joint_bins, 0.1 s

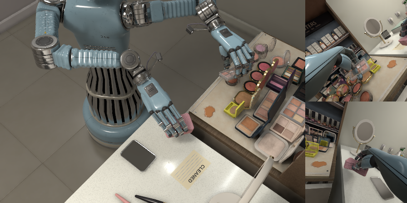R joints 117 12 -75 82 -133 54 -89, 530 366 49, -2 38 -93, 84 51 18, 45, tips 25 95 121, 25 157 126, 6 156 127, -11 157 122, -28 156 103. L joints -41 58 87 133 60 -65 38, 345 563 109, 32 22 -92, -76 -52 -39, 48, tips 17 -57 129, 27 -121 128, 9 -122 128, -11 -127 122, -28 -130 106. Torso joints 245. Camera 1083 351 934, -57 -6 -82, -11 99 0

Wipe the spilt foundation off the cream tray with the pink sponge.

129 125 128 122 138 117 113 72 128 128 128 128 128 128 128 128 128 128 128 128 128 128 128 128 128 128 128 128 128 128 79 128 128 128 128 128 128 128 128 128 128 128 128 128 128 128 128
